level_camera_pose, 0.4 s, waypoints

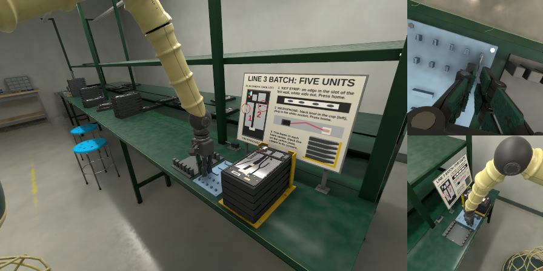R -38 468 687, -1 100 0, -66 0 75, 10. Camera 503, -4 41 91, 100 9 0
R491617422499600500434500575010

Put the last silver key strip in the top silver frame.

R490619422500600499433501574010
